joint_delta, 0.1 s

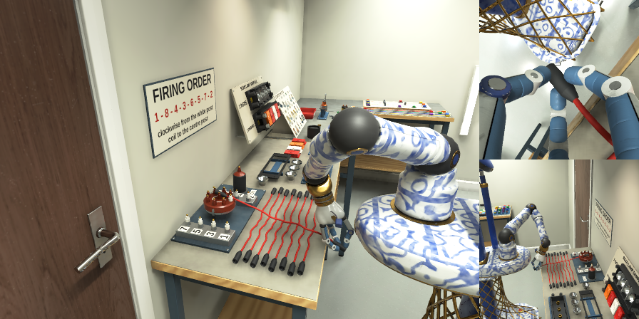R joints -55 67 -58 137 -107 -61 122, 268 16 -3, -36 3 -93, 93 -8 -36, 16, tips 0 -18 148, 14 7 147, -13 6 147. Torso joints 579. Base. Camera 271 894 623, 32 -87 -37, -94 -34 -3

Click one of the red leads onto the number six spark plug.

R492485481503478492510485t500502499i484496492m516497492
